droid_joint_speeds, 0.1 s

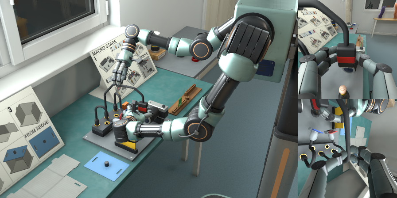R joints 39 -9 60 38 -93 -81, 609 4 974, 0 71 -70, -1 70 71, 3, tips 0 -8 145, 12 12 146, -12 12 147. L joints 14 1 60 81 -84 -19, 487 15 881, 6 -98 -19, -100 -5 -5, 34, tips 0 24 145, 12 -28 146, -12 -27 147. Torso joints 798. Base. Camera -10 1158 1744, 32 -77 -55, -93 -38 0

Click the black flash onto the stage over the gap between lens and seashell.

[0.01, 0.00, -0.02, 0.00, 0.00, 0.00, 1.00, 0.000, 0.000, 0.000, 0.000, 0.000, 0.000, 0.000, 0.000, 0.000, 0.02, 0.01, -0.05, 0.01, -0.02, -0.02, 0.85, 0.000, 0.000, 0.000, 0.000, 0.000, 0.000, 0.000, 0.000, 0.000, -0.001, 0.000, 0.000, 0.00]
